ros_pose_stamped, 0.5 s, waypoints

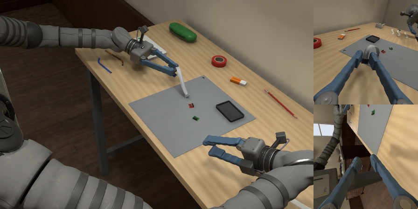R 556 -218 98, -29 86 -41, 35 -31 -89, 26. L 671 201 53, 50 -85 -17, -86 -51 0, 17. Camera 110 -704 799, 36 66 -66, 89 -46 3
right_pose: {position: {x: 0.5558, y: -0.2183, z: 0.0981}, orientation: {x: -0.808, y: -0.232, z: 0.024, w: 0.541}}
right_gripper: {position: 0.0260}
left_pose: {position: {x: 0.6712, y: 0.2013, z: 0.0535}, orientation: {x: 0.665, y: -0.380, z: 0.558, w: 0.320}}
left_gripper: {position: 0.0168}

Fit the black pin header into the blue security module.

right_pose: {position: {x: 0.5561, y: -0.2188, z: 0.0982}, orientation: {x: -0.811, y: -0.228, z: 0.022, w: 0.538}}
left_pose: {position: {x: 0.6696, y: 0.2112, z: 0.0315}, orientation: {x: 0.684, y: -0.391, z: 0.534, w: 0.307}}
left_gripper: {position: 0.0089}
